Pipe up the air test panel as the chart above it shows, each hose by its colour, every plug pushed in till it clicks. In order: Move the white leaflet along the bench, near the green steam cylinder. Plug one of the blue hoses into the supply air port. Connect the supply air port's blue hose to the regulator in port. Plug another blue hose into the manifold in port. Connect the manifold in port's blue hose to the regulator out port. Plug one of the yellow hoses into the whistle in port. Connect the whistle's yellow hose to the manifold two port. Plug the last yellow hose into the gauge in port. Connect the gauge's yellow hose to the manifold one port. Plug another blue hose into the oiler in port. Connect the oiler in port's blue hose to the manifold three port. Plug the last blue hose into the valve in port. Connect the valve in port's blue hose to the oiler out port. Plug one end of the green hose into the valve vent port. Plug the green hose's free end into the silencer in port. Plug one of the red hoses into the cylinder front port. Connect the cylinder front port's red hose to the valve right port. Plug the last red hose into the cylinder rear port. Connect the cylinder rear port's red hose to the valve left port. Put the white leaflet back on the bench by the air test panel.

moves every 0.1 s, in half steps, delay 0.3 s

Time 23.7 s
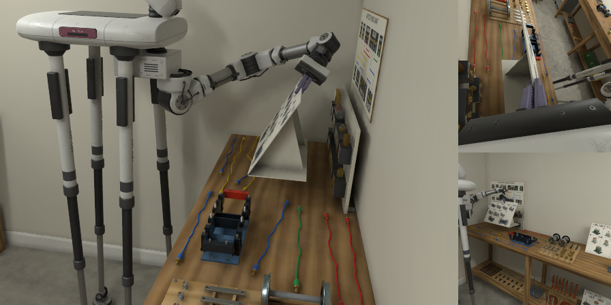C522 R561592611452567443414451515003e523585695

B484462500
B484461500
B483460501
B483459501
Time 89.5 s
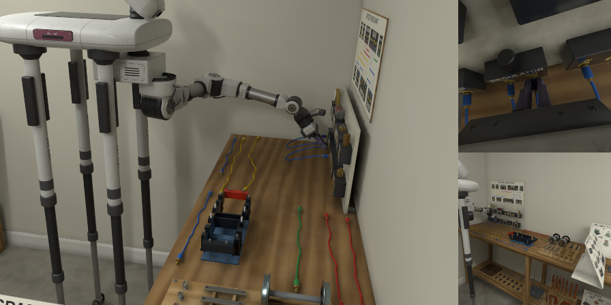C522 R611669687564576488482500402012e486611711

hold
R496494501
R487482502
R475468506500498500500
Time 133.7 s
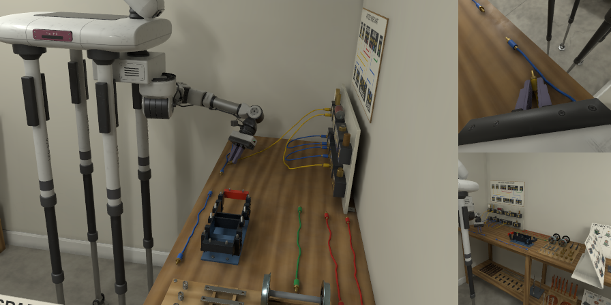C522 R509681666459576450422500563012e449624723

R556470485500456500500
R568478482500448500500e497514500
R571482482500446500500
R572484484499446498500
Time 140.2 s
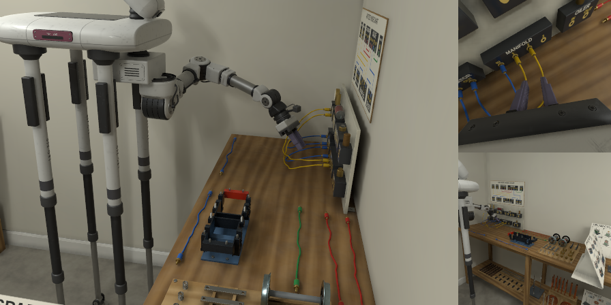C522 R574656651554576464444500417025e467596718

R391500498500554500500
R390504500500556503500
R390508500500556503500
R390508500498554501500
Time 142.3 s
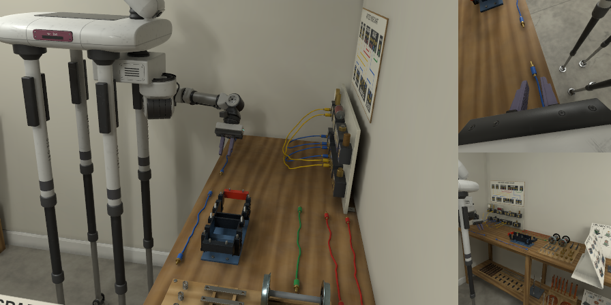C522 R502669651485576437403500524025e428625722

R492542461500506500500
R495534479
R497526492
R499516498
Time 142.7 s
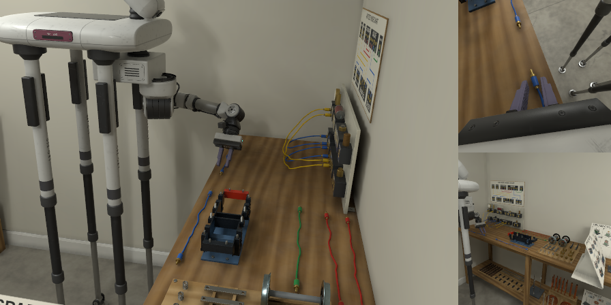C522 R500679641481576438404499529025e434630722

R500508500
hold
R500506500502500499475
hold
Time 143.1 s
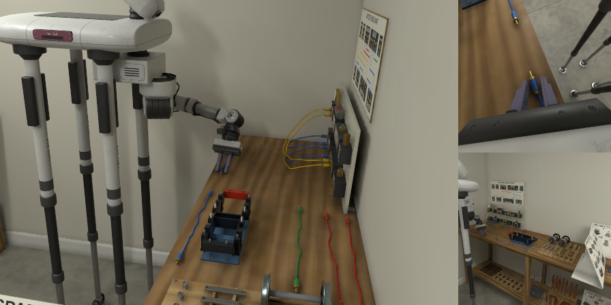C522 R500682640481576438404500529025e434632722

R500506500501500502500
hold
hold
hold
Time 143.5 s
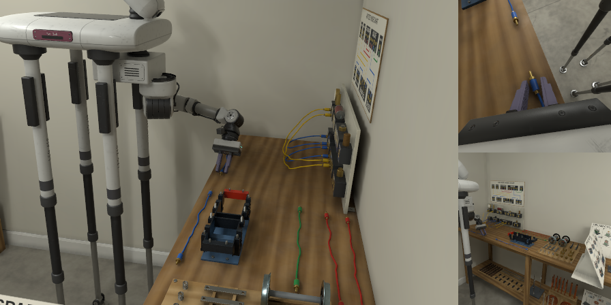C522 R500682640482576438404500529013e433632722

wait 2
R500492500
R502474499
R510456498500496500500
R528446498500490500500
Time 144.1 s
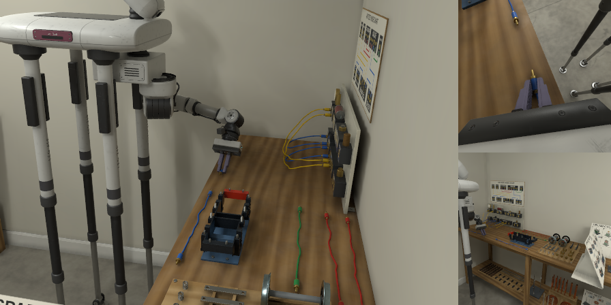C522 R500681640481577438404500529012e434631722

R554448494500482500500
R582456491500472500500
R592456489499468498500
R591450490499466498500
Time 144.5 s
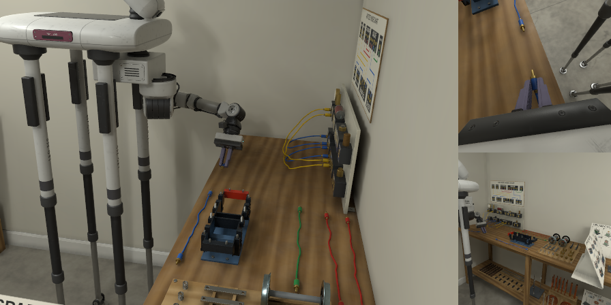C522 R504672639484577438403499524012e438627723

R585442489499464498500
R582438488499466498500
R581436487500466500500
R580432488500466500500
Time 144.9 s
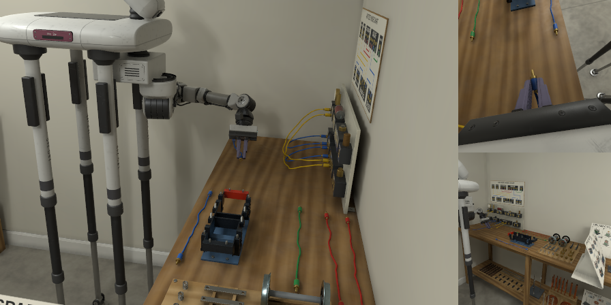C522 R525660637501577436400499497012e449621723

R574428487500466497500
R573428485500466497500
R572428484499466498500e540430484
R571428482499466498500e541426478
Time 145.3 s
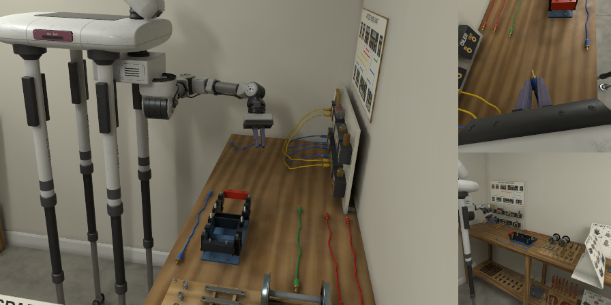C522 R540647635515577438403499475012e459610721

R570428478500466500500e540422474
R569434473500466500500e543424467
R572448464500466497500e544420459
R572468456500466497500e555444456
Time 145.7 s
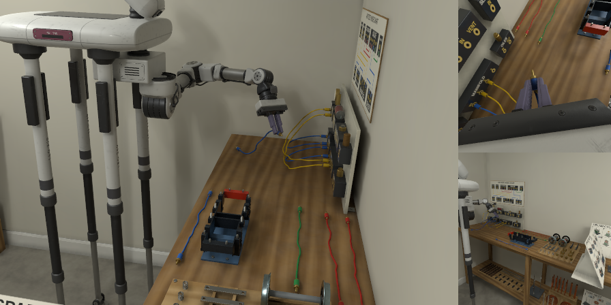C522 R556632631531577444412500452012e468594717

R565500449499466498500e562472459
R555532446500464500500e567496463
R540560450502464499500e564516469
R526582457502466499500e558526471
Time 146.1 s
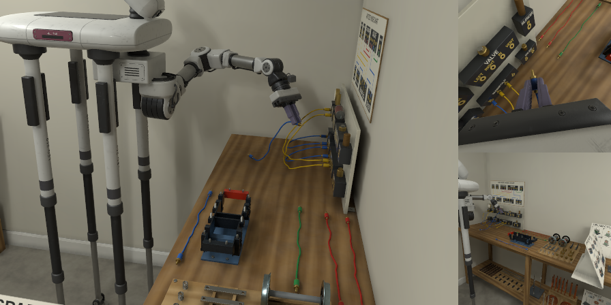C522 R571622622544577453427500431012e480582708

R516592464499466498500e549520473
R510596469500466500500
R506598471500468500500
R503598473502468499500
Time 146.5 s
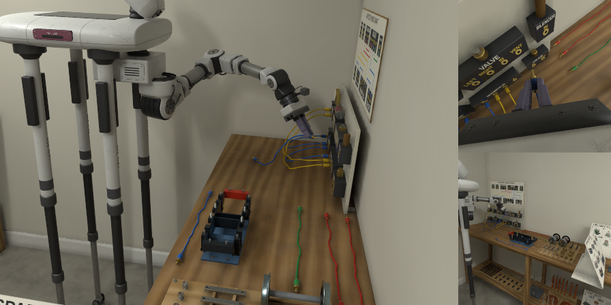C522 R579636612554577467448500415012e493586701

R504594478502468499500
R508588480500470500500
R518564485500478500500
R529538489500488500500
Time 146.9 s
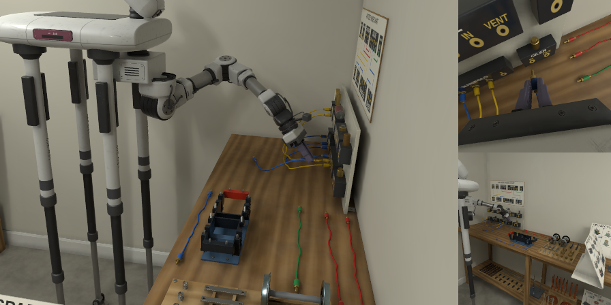C522 R581656606561577481470500405012e505593693

R530520494
R524510495e511500485
R513504498e506496491
hold
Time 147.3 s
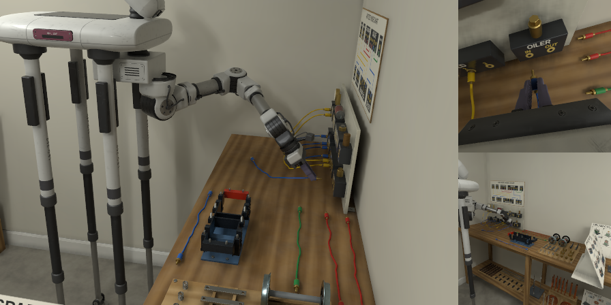C522 R587669603563577489483500401012e511601687

R502500499
hold
R500500500
hold
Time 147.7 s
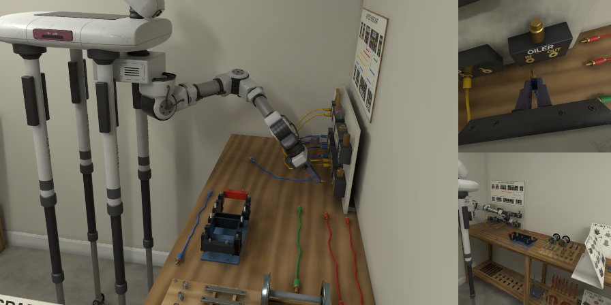C522 R589669602563577489483500401012e512601686

hold
R509498499
R518498497
R520498498
R520498498
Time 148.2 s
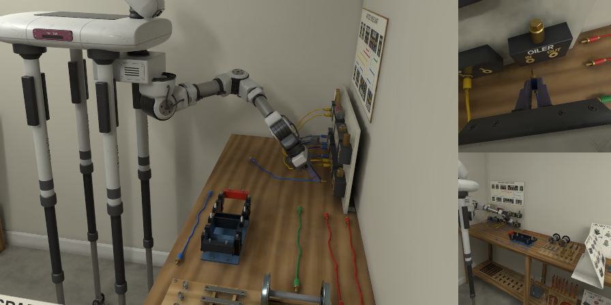C522 R590669602563577489483500401012e512601685

R519498496
R519500496
R519500496
R522500497
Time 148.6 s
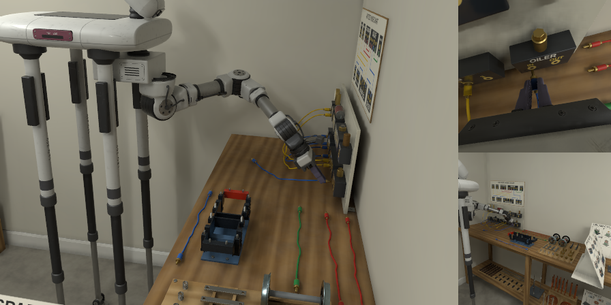C522 R594669602563577489483500401012e514601683

R527500496
R524500495
R524502495
R515502497499500496500
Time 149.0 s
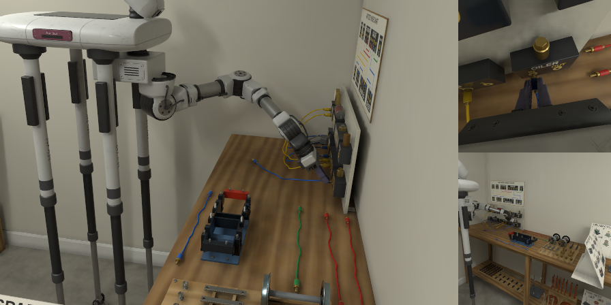C522 R596669601562578490483500401012e515602682

R512500499499500496500
R507500500
R503500500
R498500501
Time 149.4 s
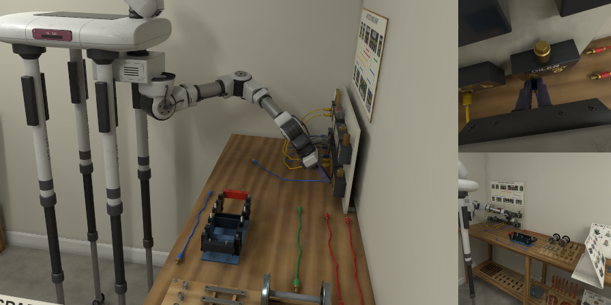C522 R597669601562578490484500401012e515602681

hold
hold
hold
hold
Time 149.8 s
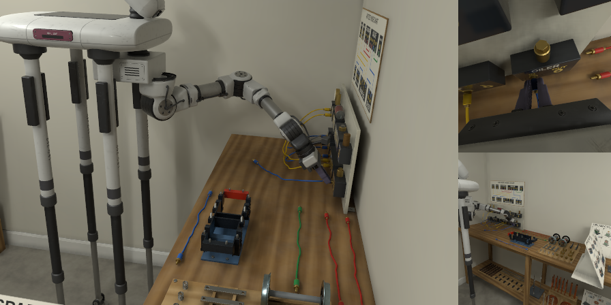C522 R597669601563577489484500401012e515602682

R498500501500500500513
hold
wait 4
R496494501
R488484501
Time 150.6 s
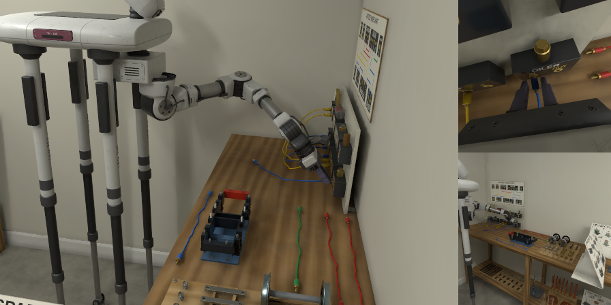C522 R597669601563577489484500401025e515602682

R478470503
R470458506500498500500
R467456516500488500500e484464512
R465468530500472500500e487466506
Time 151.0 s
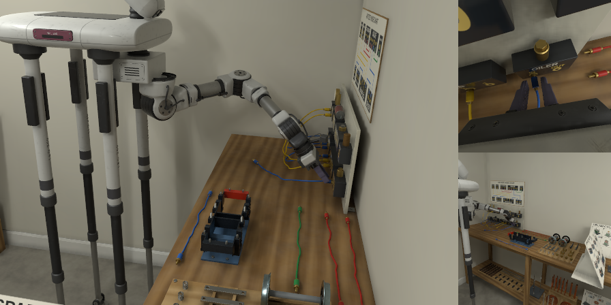C522 R594665602563577489484500401025e514600683

R466478541500460500500
R467486547500454500500
R468490552500450500500
R466490553501448502500
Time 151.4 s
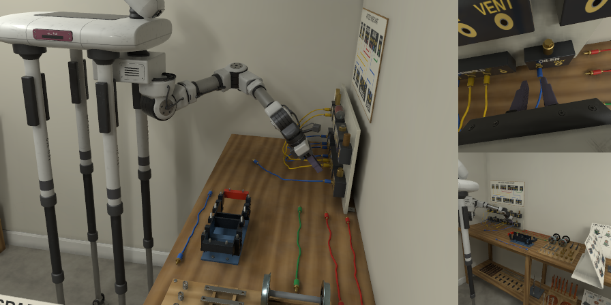C522 R587658607565576501502500400025e511593685

R464492553501448502500
R461494552500448500500
R461496552502448499500
R461496552501446502500e503490490
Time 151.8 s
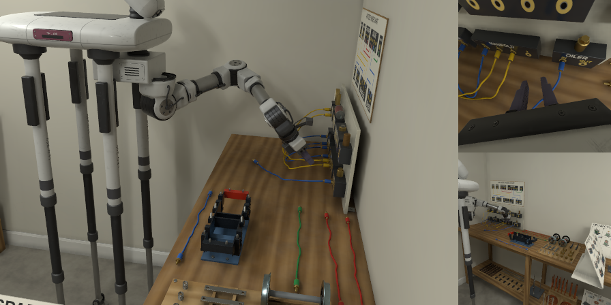C522 R579656619559577524538500408025e510591685

R461498549501446502500
R460500550500448500500
R458502552500448500500
R458504552501448502500e498486497
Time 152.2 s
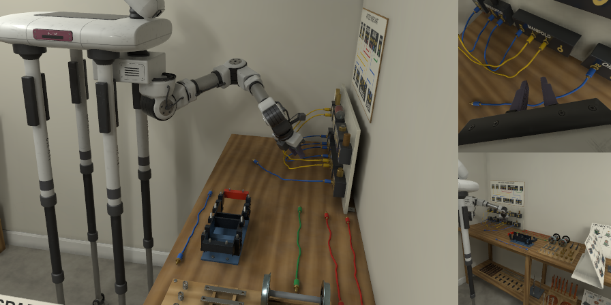C522 R571655630546577545570500429025e511590684

R459504549501448502500e495474493
R459504546500448500500e496488501
R457508547500448500500e493492505
R457510547501448502500e491480501
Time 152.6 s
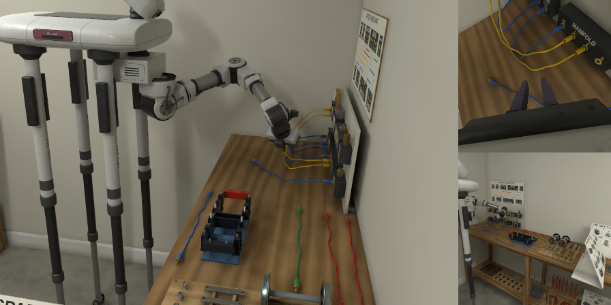C522 R562655641525577559592500460025e510587684

R456510546501448502500e489486508
R457510543500448500500e488496514
R458512542500450500500e483486514
R461514542500450500500e484486512
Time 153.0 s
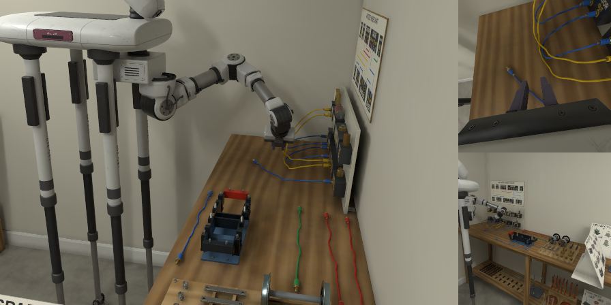C522 R552657650501576565600500498025e508585685

R464520535500456500500
R474532526500468500500
R485538513500482500500
R493534505
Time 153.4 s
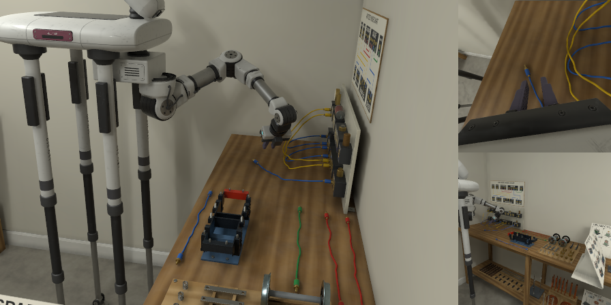C522 R544661659478576561594500534025e504583689

R498524501
R500512500500500500500
hold
hold
